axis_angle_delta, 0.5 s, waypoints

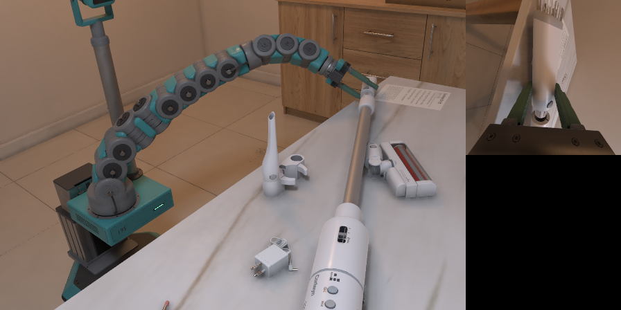R 665 634 40, 82 27 -50, 45 22 86, 42. Camera 1279 -619 627, -61 61 -50, 74 67 -9

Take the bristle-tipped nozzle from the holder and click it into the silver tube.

position: 0.7 -0.7 -0.1; rotation: 0.42 -0.41 -0.81 0.7; gripper: 3.2
